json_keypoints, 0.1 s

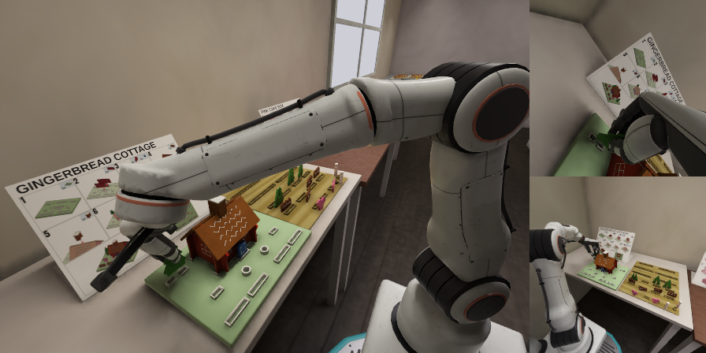R 596 265 86, 5 -34 -94, 100 2 4, 1, tips 21 55 176, 33 77 178, 9 78 177, -14 60 80, -31 60 72. Base. Camera 177 470 482, 51 -73 -46, -83 -56 -5
{"arm": {"points": [590.5, 306.2, 198.5, 585.4, 265.1, 85.4, 606.6, 265.5, 86.3], "thumb": [21.2, 54.7, 176.4], "index": [33.4, 76.5, 178.2], "middle": [8.7, 77.9, 177.3], "ring": [-14.1, 60.3, 79.8], "little": [-31.3, 59.6, 72.1]}, "base": [0.0, 0.0, 0.000]}

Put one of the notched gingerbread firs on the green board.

{"arm": {"points": [589.9, 305.4, 195.1, 585.4, 264.7, 81.9, 605.8, 265.1, 82.8], "thumb": [22.2, 61.7, 174.4], "index": [32.6, 71.0, 176.3], "middle": [8.3, 75.0, 175.9], "ring": [-14.7, 60.9, 79.3], "little": [-30.8, 59.6, 72.1]}}
